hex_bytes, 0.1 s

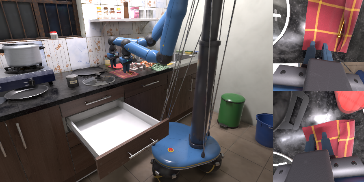R -221 324 1449, -6 98 20, 78 -8 62, 18. L -95 324 1260, -8 94 34, 81 -14 57, 19. Base. Camera 1182, -1 37 93, 100 4 0

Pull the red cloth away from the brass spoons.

81379284C8608007D2CDB7EE7A883989C81682BCD7800800800
